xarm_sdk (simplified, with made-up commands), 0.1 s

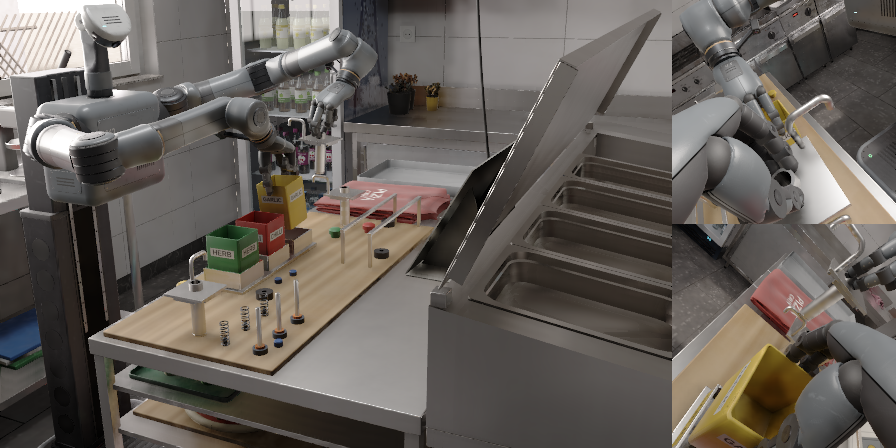R 501 87 184, 8 8 -99, 2 100 8, 79, tips 17 1 124, 28 96 125, 6 96 125, -14 43 56. L 513 289 275, -21 -2 -98, 13 99 -4, 15, tips 17 -31 123, 25 -60 124, 6 -65 123, -14 -42 56. Base. Camera 1389 -1451 649, -41 86 -31, 90 43 -2
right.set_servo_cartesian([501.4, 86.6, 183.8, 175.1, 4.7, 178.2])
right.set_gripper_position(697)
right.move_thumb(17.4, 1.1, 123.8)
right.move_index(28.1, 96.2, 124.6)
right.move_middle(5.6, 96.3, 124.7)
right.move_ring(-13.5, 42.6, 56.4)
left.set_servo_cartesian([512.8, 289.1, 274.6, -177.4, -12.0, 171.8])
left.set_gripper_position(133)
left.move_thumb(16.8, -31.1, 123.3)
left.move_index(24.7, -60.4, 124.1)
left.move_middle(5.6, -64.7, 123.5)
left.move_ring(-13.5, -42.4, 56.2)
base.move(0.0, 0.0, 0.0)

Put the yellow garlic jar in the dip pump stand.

right.set_servo_cartesian([501.8, 85.9, 180.6, 174.7, 5.5, 178.5])
right.set_gripper_position(564)
right.move_thumb(18.5, 22.7, 123.8)
right.move_index(27.3, 85.8, 125.8)
right.move_middle(5.6, 86.4, 124.6)
right.move_ring(-13.4, 42.2, 56.7)
left.set_servo_cartesian([512.5, 288.9, 275.6, -177.4, -12.0, 171.8])
left.set_gripper_position(2)
left.move_thumb(20.7, -59.9, 111.3)
left.move_index(23.9, -48.5, 119.5)
left.move_middle(5.6, -47.3, 115.0)
left.move_ring(-13.4, -42.5, 56.1)
